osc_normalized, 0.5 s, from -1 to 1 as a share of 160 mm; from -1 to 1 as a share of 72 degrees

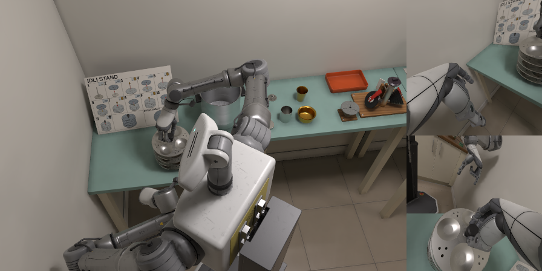R 518 -320 174, 0 -1 -100, 1 100 -1, 26, tips 15 29 134, 26 72 135, 7 72 135, -11 44 64. L 397 -44 145, 6 -25 -97, -97 -22 0, 61, tips 10 1 134, 16 -103 136, 7 -47 80, -11 -44 71. Base. Camera -208 413 1564, 35 -47 -81, -84 -54 -5

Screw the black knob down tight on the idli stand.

[0.003, -0.002, 0.000, 0.000, 0.003, -0.726, 0.77, 0.000, 0.000, 0.000, 0.000, 0.000, 0.000, 0.000, 0.000, 0.000, 0.000, 0.004, -0.012, 0.002, 0.000, -0.001, 0.000, 0.000, 0.000, -0.17, 0.000, 0.000, 0.000, 0.000, 0.000, 0.000, 0.000, 0.000, 0.000, 0.000, 0.000, 0.000, 0.000, 0.000, 0.000]
